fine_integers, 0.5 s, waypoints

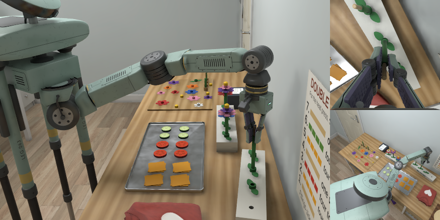R 820 271 972, 0 0 -100, 100 -5 0, 9. Base. Camera 1209 -590 1479, -60 69 -40, 77 63 -7
82018,27095,97177,22798,21589,-19,903,0,0,0

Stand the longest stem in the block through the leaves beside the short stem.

82023,27097,96676,22788,21592,-24,2254,-9,8,1
